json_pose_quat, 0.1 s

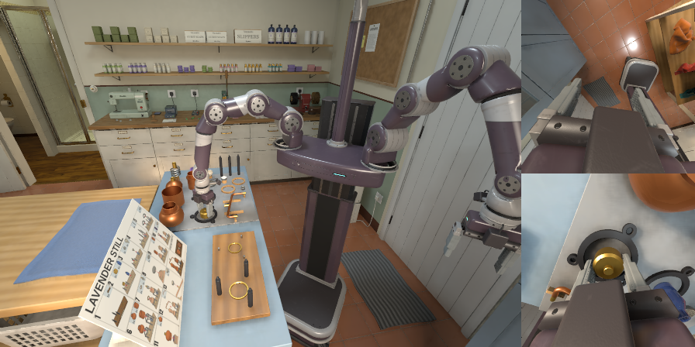R 311 -487 872, 0 -1 -100, -8 -100 1, 52. L 332 456 1116, 0 0 -100, 0 -100 0, 94. Base. Camera 966 200 1585, -76 -44 -48, -50 86 1
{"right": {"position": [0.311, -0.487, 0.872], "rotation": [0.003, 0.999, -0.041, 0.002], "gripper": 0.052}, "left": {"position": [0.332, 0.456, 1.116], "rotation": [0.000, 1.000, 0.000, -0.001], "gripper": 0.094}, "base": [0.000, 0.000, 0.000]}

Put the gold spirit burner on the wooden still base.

{"right": {"position": [0.312, -0.487, 0.884], "gripper": 0.042}, "base": [0.000, 0.000, 0.001]}
